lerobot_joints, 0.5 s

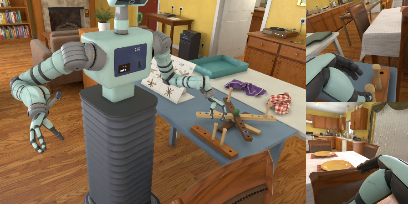R joints -47 37 42 144 47 -48 88, 271 -473 1112, 71 23 -66, 52 -81 28, 81, tips 13 -10 103, 18 89 104, 3 90 105. L joints -14 31 5 127 45 -75 79, 378 335 949, 30 -42 -86, -81 -59 0, 35, tips 13 -16 105, 20 -63 106, 6 -63 105. Torso joints 357. Base. Camera 932 -690 1606, -63 62 -47, 68 73 5
{"right_j1.pos": -47.0, "right_j2.pos": 36.7, "right_j3.pos": 41.5, "right_j4.pos": 143.7, "right_j5.pos": 47.2, "right_j6.pos": -47.6, "right_j7.pos": 87.9, "right_grip.pos": 100, "right_thumb_x.pos": 12.6, "right_thumb_y.pos": -10.3, "right_thumb_z.pos": 103.3, "right_index_x.pos": 17.8, "right_index_y.pos": 89.0, "right_index_z.pos": 104.3, "right_middle_x.pos": 3.4, "right_middle_y.pos": 89.6, "right_middle_z.pos": 105.3, "left_j1.pos": -13.9, "left_j2.pos": 31.0, "left_j3.pos": 5.5, "left_j4.pos": 126.6, "left_j5.pos": 44.6, "left_j6.pos": -74.5, "left_j7.pos": 79.3, "left_grip.pos": 43, "left_thumb_x.pos": 12.8, "left_thumb_y.pos": -15.9, "left_thumb_z.pos": 104.9, "left_index_x.pos": 20.0, "left_index_y.pos": -63.4, "left_index_z.pos": 105.6, "left_middle_x.pos": 5.8, "left_middle_y.pos": -63.2, "left_middle_z.pos": 105.3, "t1.pos": 356.9, "forward.pos": 0.0, "left.pos": 0.0, "turn_left.pos": 0.0}

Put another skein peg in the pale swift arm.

{"right_j1.pos": -47.0, "right_j2.pos": 36.7, "right_j3.pos": 41.5, "right_j4.pos": 143.7, "right_j5.pos": 47.2, "right_j6.pos": -47.6, "right_j7.pos": 87.9, "right_grip.pos": 100, "right_thumb_x.pos": 12.6, "right_thumb_y.pos": -10.3, "right_thumb_z.pos": 103.3, "right_index_x.pos": 17.8, "right_index_y.pos": 89.0, "right_index_z.pos": 104.3, "right_middle_x.pos": 3.4, "right_middle_y.pos": 89.6, "right_middle_z.pos": 105.3, "left_j1.pos": -13.7, "left_j2.pos": 27.3, "left_j3.pos": 1.6, "left_j4.pos": 119.6, "left_j5.pos": 37.4, "left_j6.pos": -65.9, "left_j7.pos": 74.7, "left_grip.pos": 43, "left_thumb_x.pos": 13.0, "left_thumb_y.pos": -15.8, "left_thumb_z.pos": 104.9, "left_index_x.pos": 20.0, "left_index_y.pos": -63.5, "left_index_z.pos": 105.6, "left_middle_x.pos": 5.8, "left_middle_y.pos": -63.2, "left_middle_z.pos": 105.3, "t1.pos": 356.9, "forward.pos": 0.2, "left.pos": 0.0, "turn_left.pos": 0.0}
